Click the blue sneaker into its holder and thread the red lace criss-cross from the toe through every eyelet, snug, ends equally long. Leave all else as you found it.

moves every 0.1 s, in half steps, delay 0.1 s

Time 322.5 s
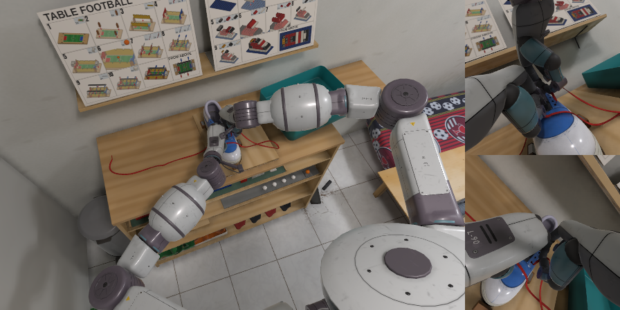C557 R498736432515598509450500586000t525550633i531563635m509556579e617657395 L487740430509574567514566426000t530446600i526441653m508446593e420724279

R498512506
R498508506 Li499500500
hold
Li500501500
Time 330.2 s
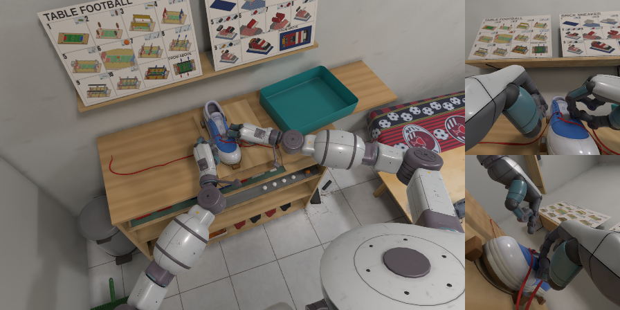C557 R496740432432556548433427490000t525550633i531563635m509556579e660721382 L478734413509547588556571456000t530446600i526441653m508446593e428751257

hold
hold
L502504501500498500500
L502502501
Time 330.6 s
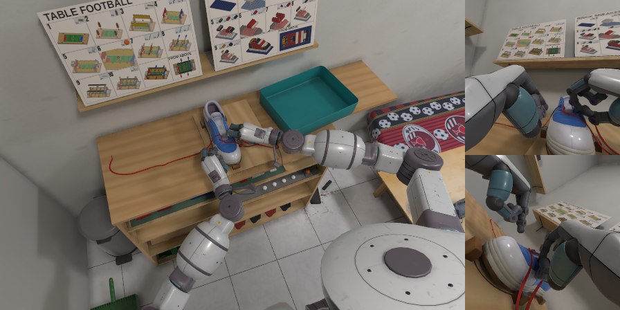C557 R496740432432556548433427490000t525550633i531563635m509556579e660721382 L480738408494541591565571472000t530447600i526441653m508446593e440763257

hold
hold
hold
Rt500503497i497496496m500499504
Rt500496500i497505499m500498509
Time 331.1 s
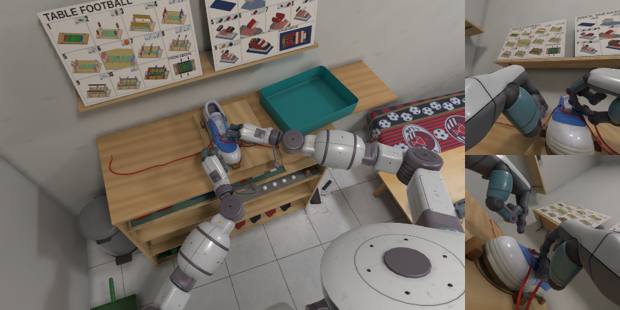C557 R496741432432556548433427490000t525550633i531563635m509556579e660721382 L480739408493541591565571473000t530447600i526441653m508446593e440763258

Rt500492501i497511500m500501510
Rt501492501i498512501m500499510
Rt501494501i498509501m500500506
Rt500498500i499503500
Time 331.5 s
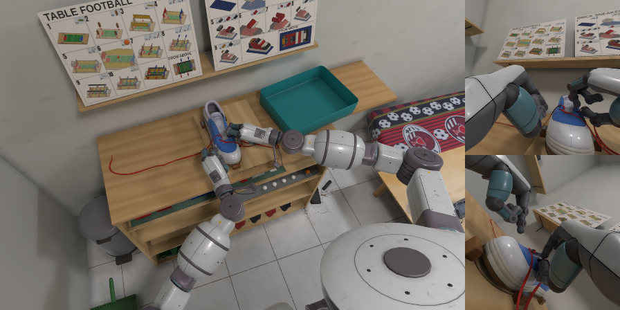C557 R496741432432556548433427490001t524543633i528573635m509555589e660721382 L480739408493541591565571473000t530447600i526441653m508446593e440763258

Ri500499500
hold
Ri500499500
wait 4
R503498499
R509488493
R512480490496504499500
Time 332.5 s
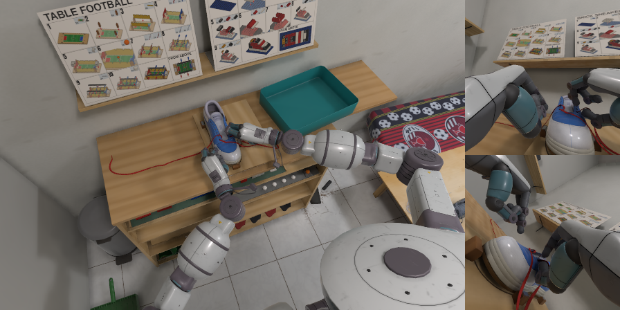C557 R496740432432556548433427490003t524541633i527575635m509555592e660721382 L480739408493541591565571473000t530447600i526441653m508446593e440763258

R512480491484514498500
R507484498471526498500e498408529
R504492501463536497500
R501496503459540496500
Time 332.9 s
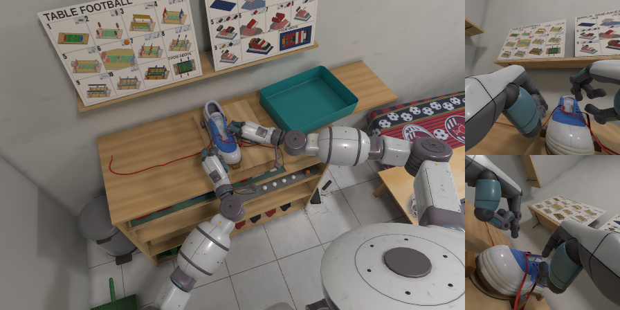C557 R499737431437561548433426505003t524541633i527575635m509555592e662708385 L480739408493541591565571473000t530447600i526441653m508446593e440763258

R501498503457540495500t500502499i500498499
R499498502460538494500t500501500i500499500
R496498499463536495500t500502499i500498499e461456520
R492498497463534495500t500504498i501496498m500500496
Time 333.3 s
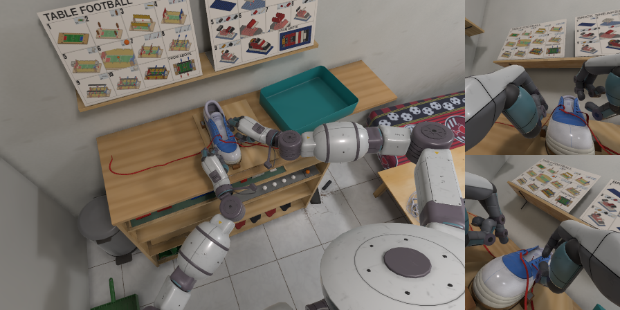C557 R500737431451576543438435544002t524542633i527574635m509555592e656695390 L480739408493541591565571473000t530447600i526441653m508446593e440763258

R490498499463534495500t500500501i500500501m500500501
R490498499463534495500t500499501i500501501
R492498499465534496500e448480513
R492496499465534496500e447478513
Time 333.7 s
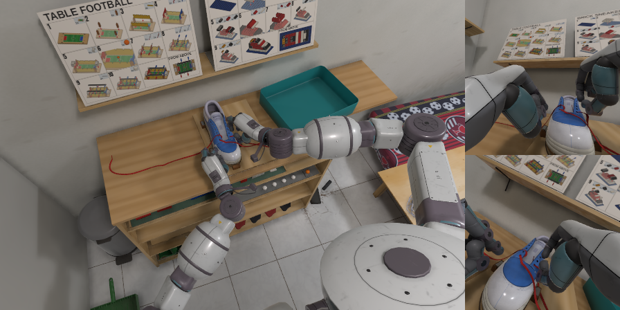C557 R499737430462587532451452573000t524543633i527573635m509554592e647689393 L480739408493541591565571473000t530447600i526441653m508446593e440764258

R492498499465534496500e449480511
R494500500469530497500e452488508
R495498502482518498500
hold
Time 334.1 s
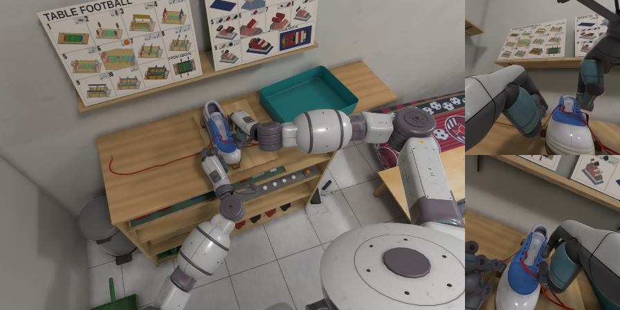C557 R498737430470594518470473592001t524542633i527574635m509555593e638686395 L480739408493541591565571473000t530447600i526441653m508446593e440764258

hold
R502500501
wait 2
R502500501
hold
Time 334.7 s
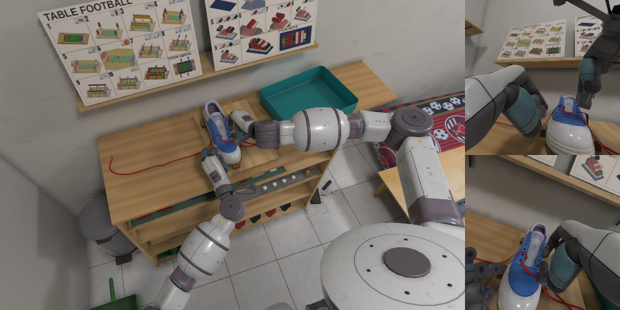C557 R497737430471594516472476593001t524542633i527574635m509555593e637685396 L480739408493541591565571473000t530447600i526441653m508446593e440764258

hold
hold
R494498500500484494500
R485498501498468487500
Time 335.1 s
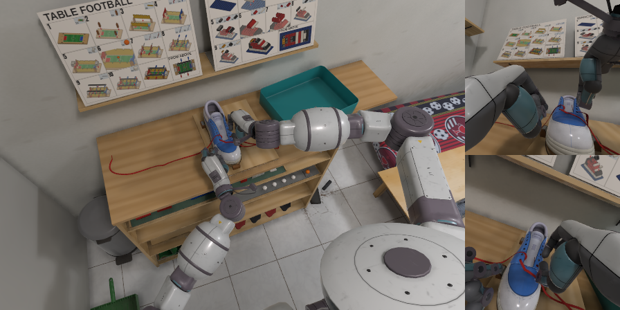C557 R498737430471594516472476593001t524542633i527574635m509555593e637685396 L480739408493541591565571473000t530447600i526441653m508446593e440764258

R482496502499460485500e497468501
R481498500499458485500
R483496500499458485500
R485502501499462485500
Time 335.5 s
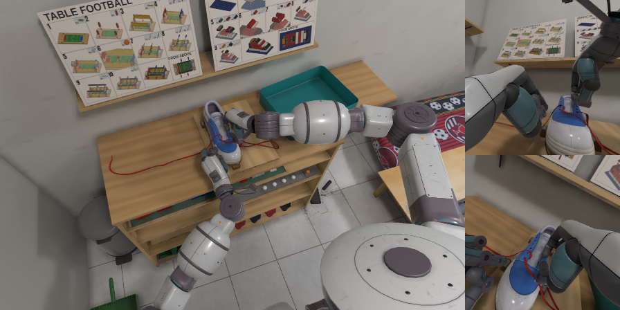C557 R495737429478597509447480583001t524542633i527574635m509555593e636680396 L480738408493541591565571473000t530447600i526441653m508446593e440763258

R488506504499476491500
R492512504
R496514505500498500500
R498512506
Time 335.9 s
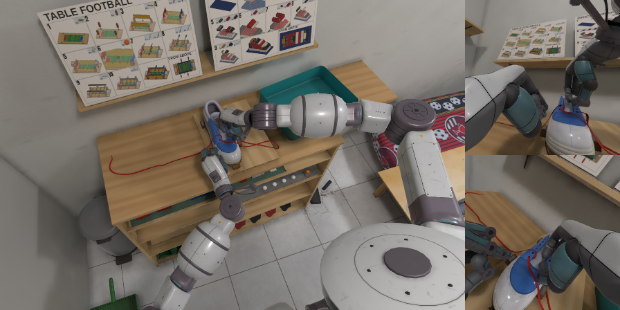C557 R492738430484599505432486572001t524542633i527574635m509555593e634678396 L480739408493541591565571473000t530447600i526441653m508446593e440763258

R499512504
R499510504e496498501
R499510504
R499506502t500502500i500498500
